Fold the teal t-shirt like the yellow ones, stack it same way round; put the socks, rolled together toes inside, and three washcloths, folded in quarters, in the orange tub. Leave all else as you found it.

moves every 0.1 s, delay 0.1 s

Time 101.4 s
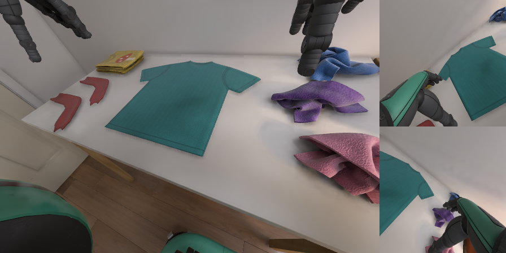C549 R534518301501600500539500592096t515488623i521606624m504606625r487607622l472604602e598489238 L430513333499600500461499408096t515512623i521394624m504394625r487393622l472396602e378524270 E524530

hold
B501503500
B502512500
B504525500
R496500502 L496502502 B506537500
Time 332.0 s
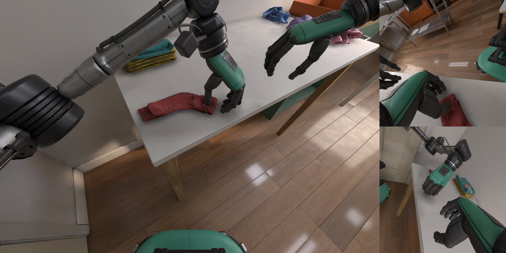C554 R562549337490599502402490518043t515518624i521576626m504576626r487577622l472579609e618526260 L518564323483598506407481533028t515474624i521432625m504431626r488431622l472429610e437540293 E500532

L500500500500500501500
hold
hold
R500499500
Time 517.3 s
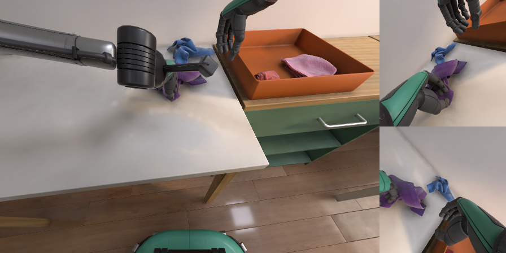C554 R526542352500600500462500593030t515524624i521569625m504569625r488570621l472572609e599522280 L487564336500598521500521402012t515466624i524439625m506439625r490460566l479461560e407499278 E500532

hold
Lt500502500
Lt500497499i499502499m500502499r500500499l500500499
Lt500494498i499503499m500504498r500500498l500500498
L500500501499499500500t500497499i500500499m500501499
L500500502t500507501i500493501m500493501r499500500l501500500
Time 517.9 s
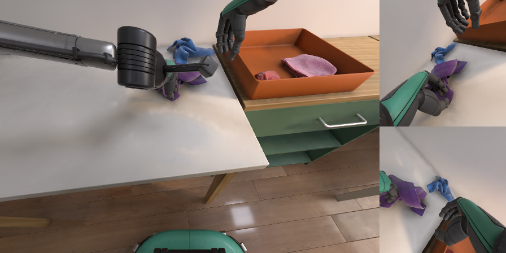C554 R526542352500600500462500593030t515524624i521569625m504569625r488570621l472572609e599522280 L487564336500598521500521402009t515465623i523441625m506441625r490460565l479461559e407499278 E500532

L500499503497500500500t500515502i500487501m500487501r500500501l500500501
L500499504496500500500t500515502i500488501m500488501l500500502
L500500504496500500500t500514501r500500501
L500501503495500500500t500511500i501495500m500496500
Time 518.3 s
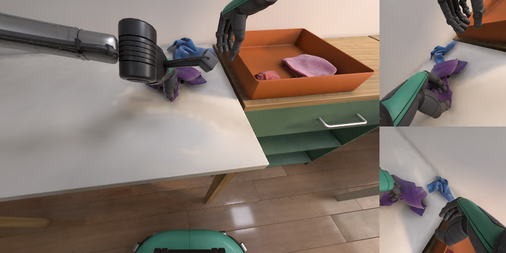C554 R526542352500600500462500593030t515524624i521569625m504569625r488570621l472572609e599522280 L487564337500598517500517402023t515471624i523433625m506433625r490460565l479461559e407499278 E500532

L500501504494500500500t500510500
L500501504494500500500t500509501m500497501
L500502504494500500500i500496501
L500502504494500500500t500499500i500499500m500499500
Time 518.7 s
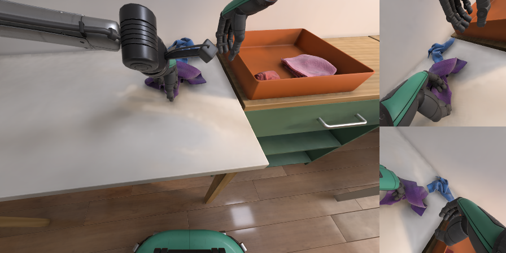C554 R526542352500600500462500593030t515524624i521569625m504569625r488570621l472572609e599522280 L487564338500600508500508400038t515482624i524428625m506428625r490460566l478461560e408499279 E500532

L499502503495500500500t500490499i500502500m500503499r500500498l501500498
L499503501496500500500t501484498i499505500m500505499r500500497l501500497
L500503500497500500500t501483497i499506499m500506499
L500502500t501490498r500500497l501500497
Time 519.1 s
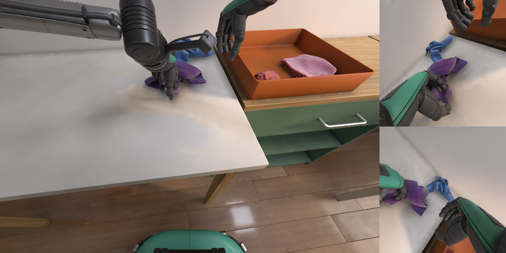C554 R526542352500600500462500593030t515524624i521569625m504569625r488570621l472572609e599522280 L487564339500600502500502400031t515476624i524430625m506430624r490460564l479461558e409499279 E500532

Lt500498500i500503500m500503500r500500497
Lt499503502m500501501l501499497
Lt499505502m500500501r500500497
Lr500499498l500499499
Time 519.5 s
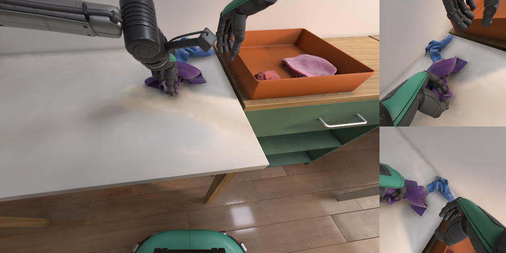C554 R526542352500600500462500593030t515524624i521569625m504569625r488570621l472572609e599522280 L487564339500600500500500400019t516468623i523434625m506434624r490460561l479461555e409499280 E500532

Lm500501500r500498499
Lr500499501l500500501
Li500501500r500500502l500500502
L500503498t501490497i500506499m500505499
L500503497t502478493i499512497m500511497l500499500
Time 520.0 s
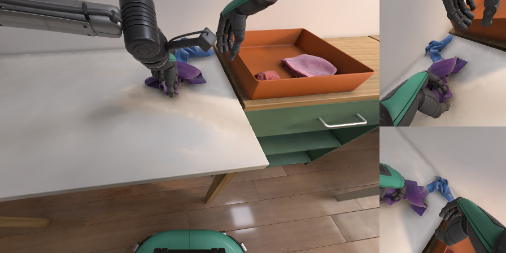C554 R526542352500600500462500593030t515524624i521569625m504569625r488570621l472572609e599522280 L487564339500600501500501400022t515471624i523434625m506435624r490459561l479460555e409499280 E500532

Lt503470487i498516495m499515494r499499498l500499498
L500502498t503477490i498513496m499512495
L500502497t502482492i498512496m499510496r500500497l500499498
Lr500499497l500499498
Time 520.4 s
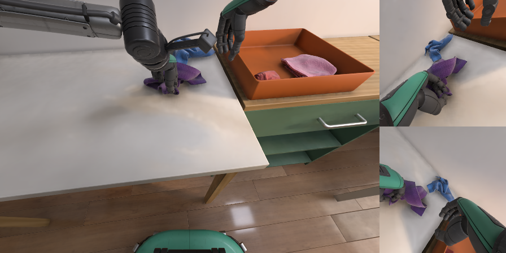C554 R526542352500600500462500593030t515524624i521569625m504569625r488570621l472572609e599522280 L487564339500600500500500400000t516456619i523441623m505444622r490459559l478459554e409499279 E500532

L499502498t503482491i499514495m500510496
L499503498t503481491i499515495m500511496r500499498l500500498
Lt503480490i498515495m500512495r500499498
Li497515495
